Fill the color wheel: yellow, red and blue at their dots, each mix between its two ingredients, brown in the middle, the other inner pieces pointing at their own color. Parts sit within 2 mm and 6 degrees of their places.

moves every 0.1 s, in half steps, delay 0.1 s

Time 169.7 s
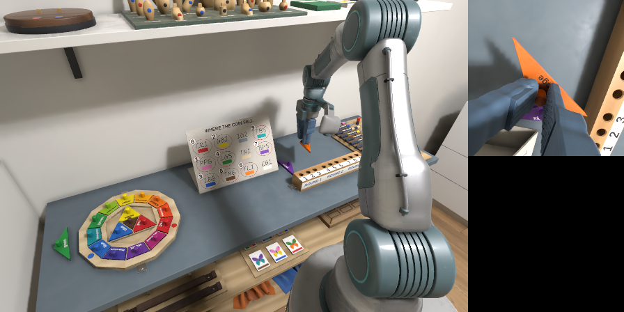C536 R568638462501600498533497406011e567523383

R398486421500546500500
R394488425498546502500
R391492431498546502500
R387498436498546502500
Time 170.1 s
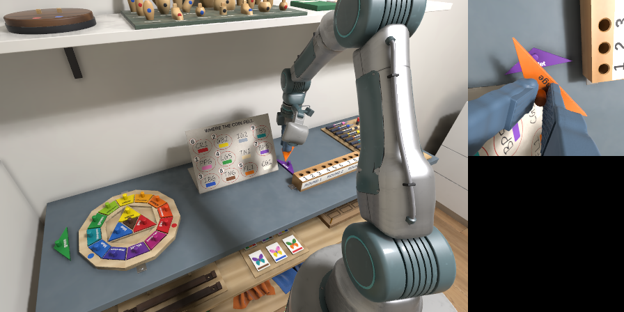C536 R546636445501600498499498400011e558514371

R383500440500546502500
R381502444500546502500
R381502446500544502500
R380504448498544502500
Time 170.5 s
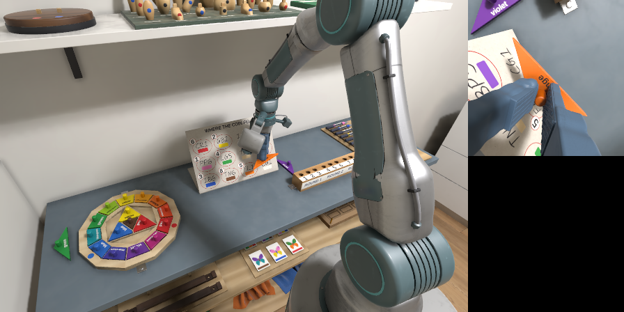C536 R519636431500600498462498408011e545512363

R380506448500546502500
R380506450500546502500
R378506450500544502500
R378506450500544502500
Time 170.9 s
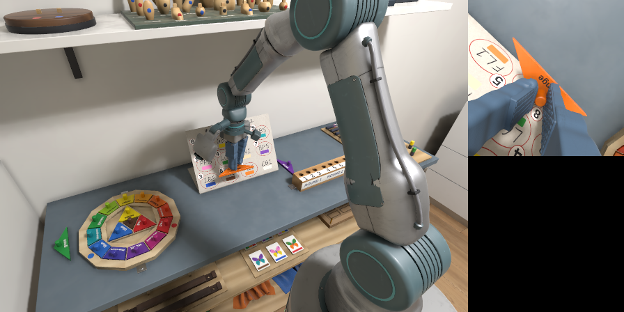C536 R497638422499600498437498423011e537513361

R378508450500546502500
R378506450500546502500
R378508450500546502500
R378510450502546504500
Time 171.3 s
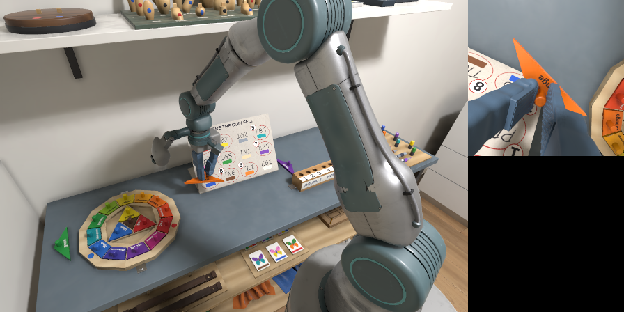C536 R472639411499600498415498448011e525516358

R380514450502546504500
R384518452500544502500
R390522457500544502500
R404528463500540502500
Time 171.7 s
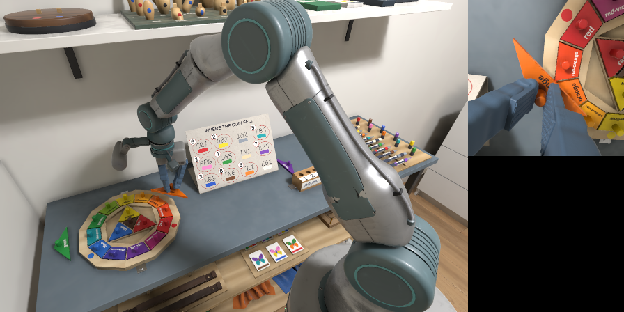C536 R447642401498600499402498479011e511523355

R423532468500534502500
R451534480500522502500
R478532491502510504500
R496522500
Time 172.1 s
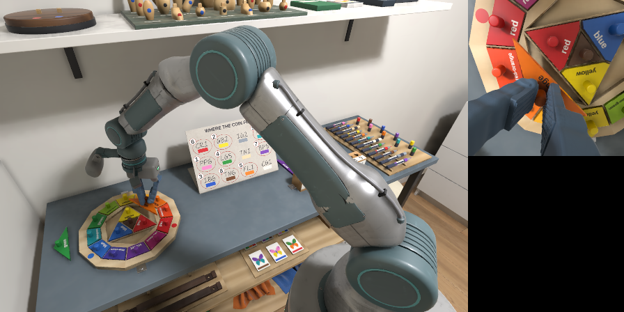C536 R431649394498600500400498503011e501532353

R502510502500500502500
hold
hold
hold
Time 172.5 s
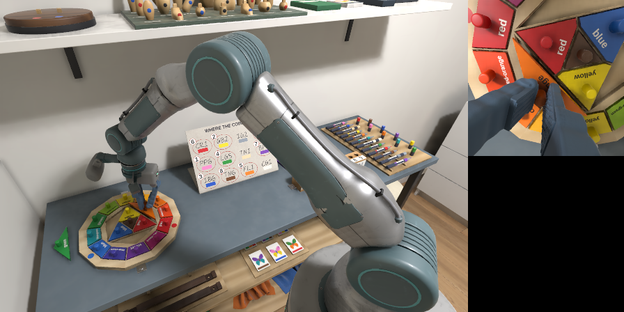C536 R430653394497600500400497505011e499533354

hold
hold
R504496500
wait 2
R502498500
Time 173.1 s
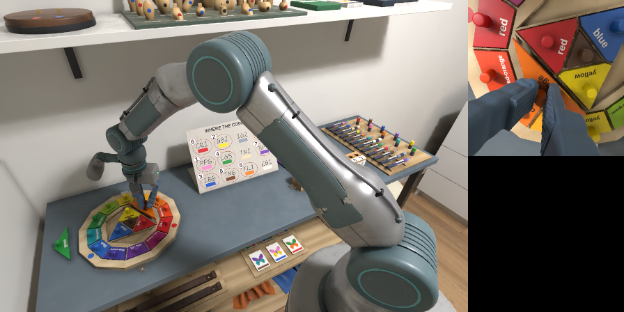C536 R430653394497600500400497505011e500533354

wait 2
R502502500
R502508498500502500500
R500512498
R502512498
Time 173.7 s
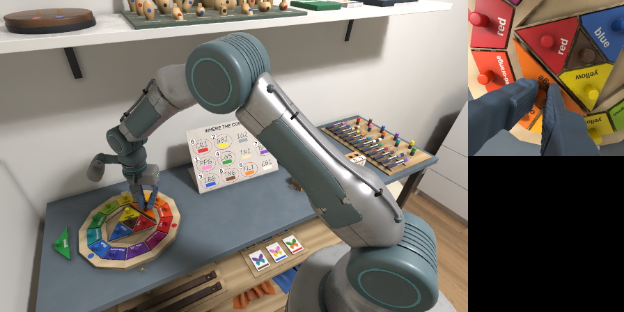C536 R430654394497600500400497505011e499534354

R502510500
R504508500
R502504500
hold
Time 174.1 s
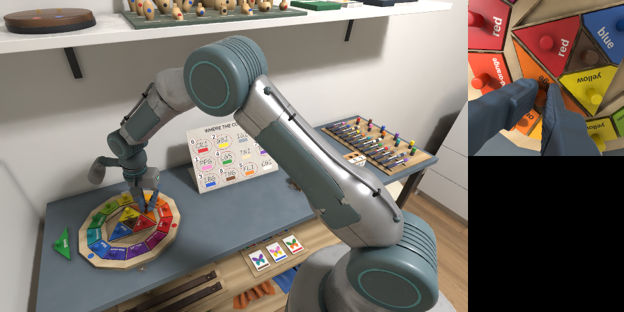C536 R430656394497600500400497505011e498535354

hold
R502502500500500500511
hold
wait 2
R502488500
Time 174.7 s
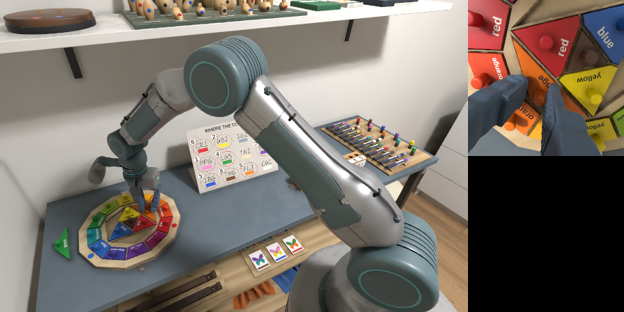C536 R430656394497600500400497505022e498535354

R502464500
R518446505500490500500
R549444516500470500500
R585454530500454500500
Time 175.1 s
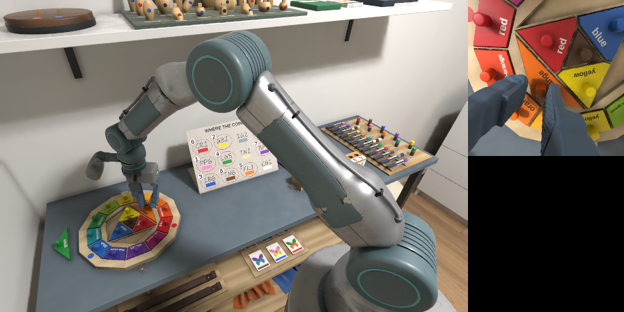C536 R431650394497600500400497503022e501532353

R608466541500446500500
R620478546498442500500
R624486546498440500500
R626492546498442498500
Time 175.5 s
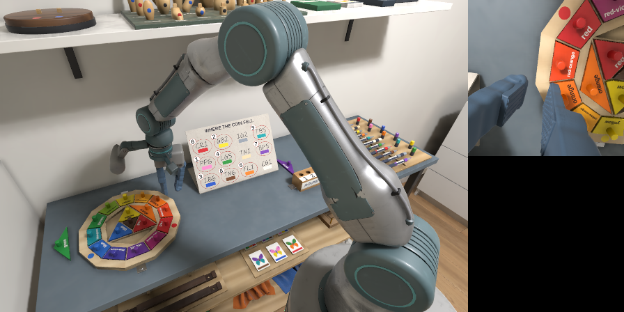C536 R455643404496600499408496460022e517520356

R624494546500442498500
R624496546500442498500
R626496544500444498500
R626496544500444498500
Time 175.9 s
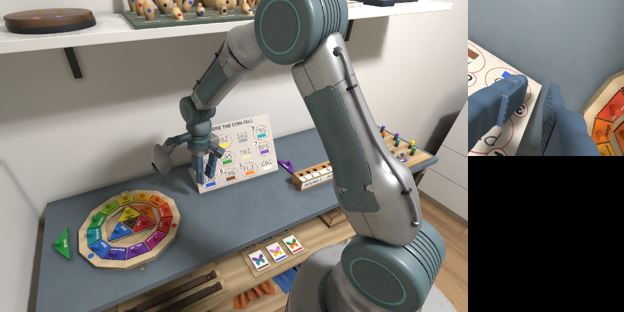C536 R481642414497600497433496425022e530515360

R624496544500444498500
R624498544500444498500
R626498546500444498500
R626498544500444498500
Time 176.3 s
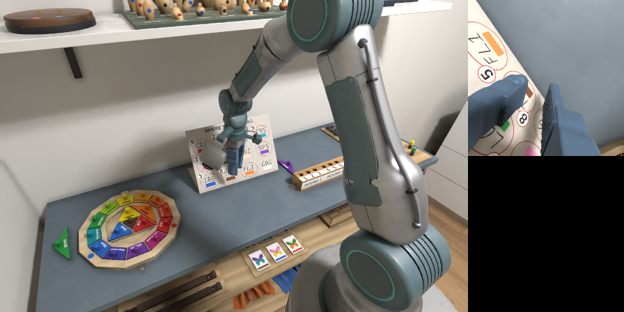C536 R504642422498600497464496407022e539513363

R626500542500444498500
R624500542500444498500
R624502544502444498500
R618506548502444498500
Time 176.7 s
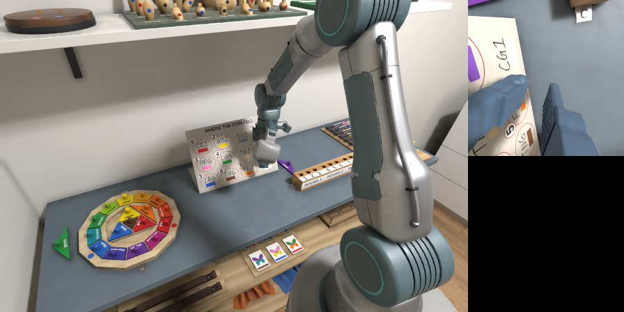C536 R533642433499600496511496401022e554513369

R609512553500444498500
R587518556500448496500
R557524557502454496500
R530524548502464498500
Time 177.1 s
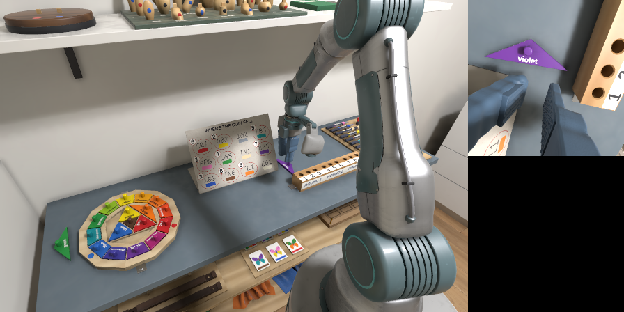C536 R553645443500600496545497411022e560517375

R514520535502476498500
R505512520502486498500
R500504508
hold
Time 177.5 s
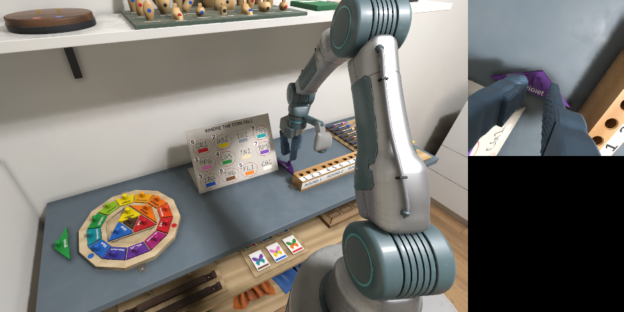C536 R557649452502600497562497422022e561523382

hold
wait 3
R498496496
hold
hold
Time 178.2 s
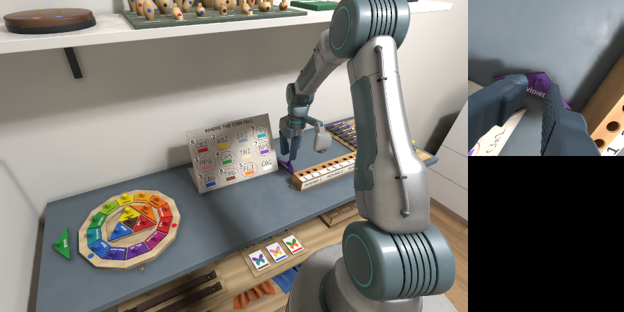C536 R556650452502600498562497422022e561522382

hold
R500518498
R502536496
R502542496
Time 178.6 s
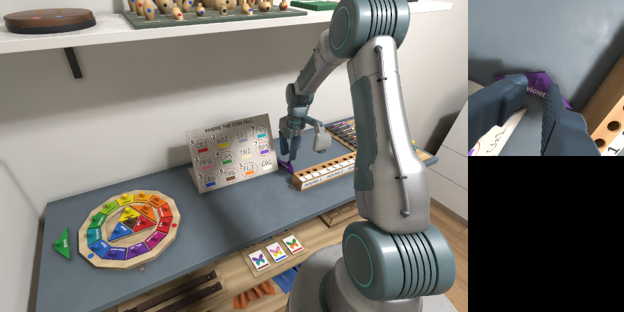C536 R556651452502600498562497421022e561523383

R500532498
R500518498
hold
R500498496
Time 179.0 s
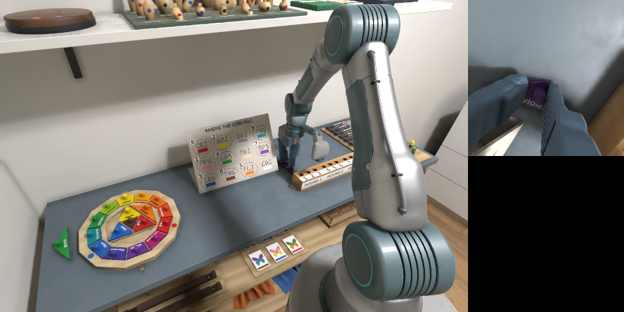C536 R557658452502600498562497421022e561527386

hold
R500498496500500500487
R500498498
hold
hold
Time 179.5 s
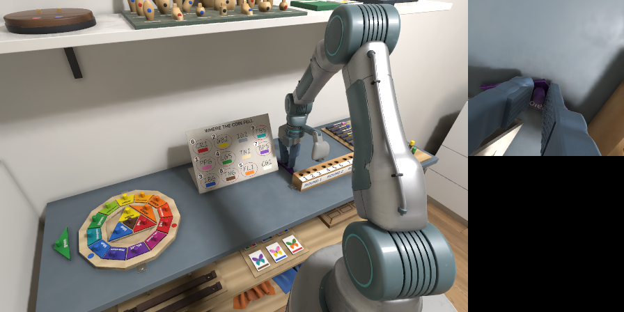C536 R557658452502600497562497421011e561527386

R500494498
R500478498500500500497
R500458496500502500500
R498438494500518500500
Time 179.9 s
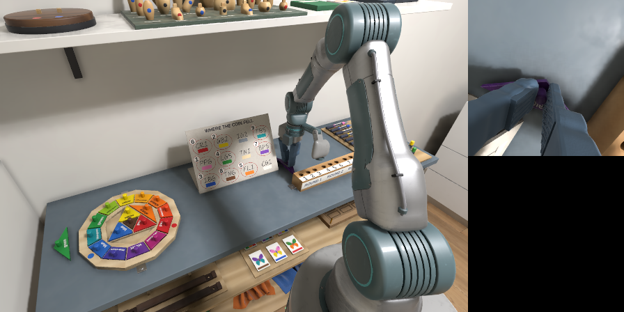C536 R557656452502600497562496421011e561526385

R497428484500538500500
R492422456502554498500
R482426423502562498500
R451448407500558498500
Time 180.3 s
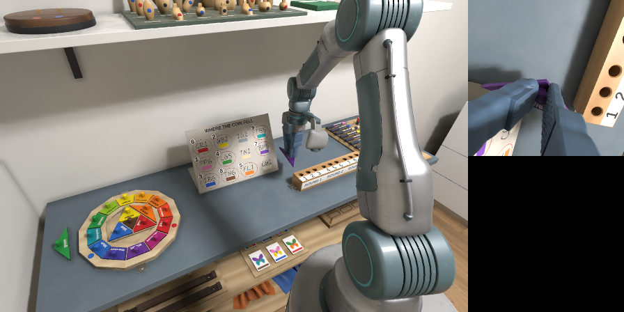C536 R555639443502600498530497405011e561514371

R418474410498548500500
R394492419498538500500
R388498424500534500500
R386502426500532502500
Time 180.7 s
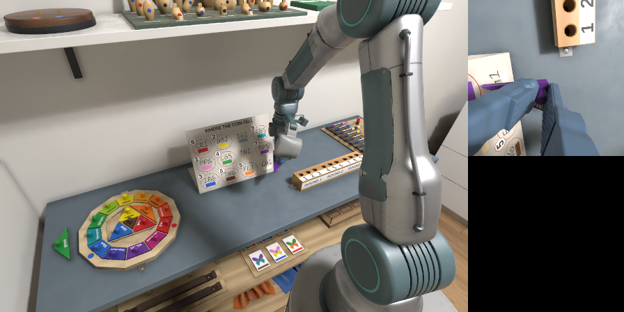C536 R538636428502600497502497400011e556509362

R383504430498530502500
R383506432498528502500
R381506432500528502500
R381506430500528504500
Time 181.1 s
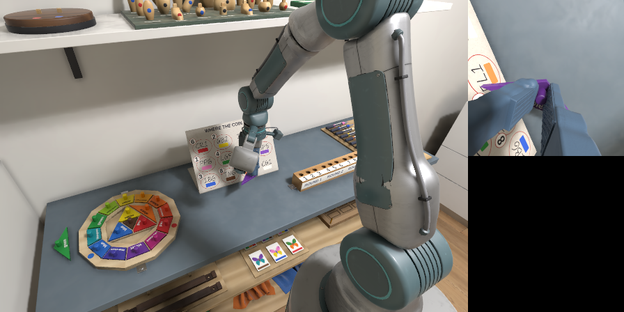C536 R510638411501600497477498403011e544507354

R381506432500530504500
R381506434500530502500
R381506434500528502500
R381506432500528504500
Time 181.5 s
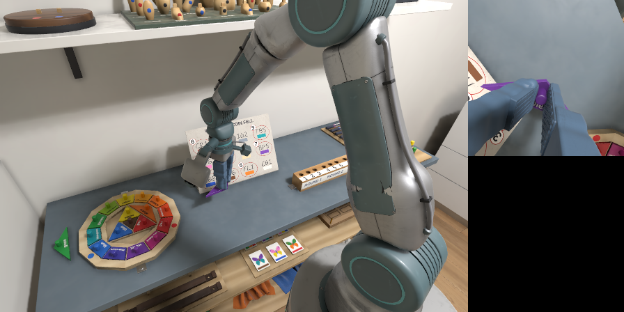C536 R486639397501600498456498410011e533509349

R381506432500528504500
R381508432500528502500
R381510434500530502500
R381512434500530504500
